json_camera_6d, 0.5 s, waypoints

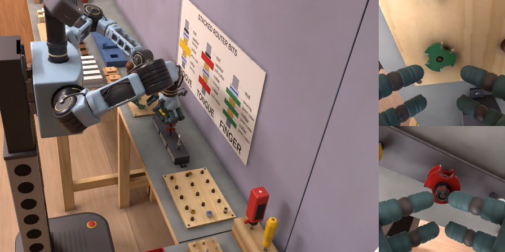R -86 -13 1671, -9 82 56, 71 44 -54, 12, tips 19 -15 109, 19 14 109, -19 11 108, -19 -11 108. L -208 -89 1879, -5 91 42, 98 -4 21, 33, tips 19 25 109, 19 -25 110, -19 -24 109, -19 24 109. Base. Camera 1044, 9 -82 -57
{"right": {"position": [-0.086, -0.013, 1.671], "rotation": [0.696, -0.354, 0.625, 0.713, 0.445, -0.542], "gripper": 0.012, "thumb": [0.019, -0.015, 0.109], "index": [0.019, 0.014, 0.109], "middle": [-0.019, 0.011, 0.108], "ring": [-0.019, -0.011, 0.108]}, "left": {"position": [-0.208, -0.089, 1.879], "rotation": [-0.204, -0.420, 0.884, 0.978, -0.037, 0.208], "gripper": 0.033, "thumb": [0.019, 0.025, 0.109], "index": [0.019, -0.025, 0.110], "middle": [-0.019, -0.024, 0.109], "ring": [-0.019, 0.024, 0.109]}, "base": [0.000, 0.000, 0.000]}

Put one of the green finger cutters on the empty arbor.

{"right": {"position": [-0.063, -0.010, 1.670], "rotation": [-0.503, -0.523, 0.688, 0.860, -0.225, 0.458], "gripper": 0.013, "thumb": [0.019, -0.015, 0.109], "index": [0.019, 0.014, 0.109], "middle": [-0.019, 0.015, 0.109], "ring": [-0.019, -0.015, 0.109]}, "left": {"position": [-0.208, -0.089, 1.879], "rotation": [-0.203, -0.421, 0.884, 0.978, -0.037, 0.208], "gripper": 0.034, "thumb": [0.019, 0.025, 0.109], "index": [0.019, -0.025, 0.109], "middle": [-0.019, -0.024, 0.109], "ring": [-0.019, 0.024, 0.109]}, "base": [0.000, 0.000, 0.000]}
